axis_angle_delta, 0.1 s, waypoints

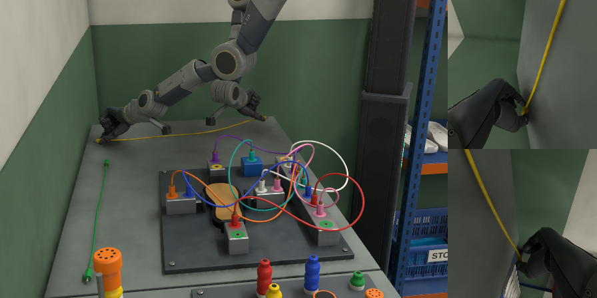R 282 -149 41, -57 -52 -64, 60 -79 10, 2, tips 12 35 124, 16 59 126, 7 45 63, -10 43 56, -22 41 51. L 686 142 11, 62 39 -68, -60 79 -10, 7, tips 11 -30 124, 15 -62 126, 6 -44 75, -10 -40 66, -22 -39 60. Base. Camera -232 1395 593, 35 -86 -38, -92 -38 0

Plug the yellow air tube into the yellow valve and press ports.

right position: 0.0 0.0 0.0; rotation: 0.61 -0.05 0.79 0.8; gripper: 0.1; thumb: 0.1 0.9 -0.3; index: 0.1 -0.9 -0.3; middle: 0.0 0.0 0.0; ring: 0.0 0.0 0.0; little: 0.0 0.0 0.0
left position: -0.2 0.2 -0.3; rotation: -0.62 0.71 0.33 0.5; gripper: 0.0; thumb: 0.5 -0.5 0.0; index: 0.1 0.8 0.0; middle: 0.0 0.0 -0.1; ring: 0.0 0.0 -0.1; little: 0.0 0.0 0.0
base: 0.0 0.0 0.0
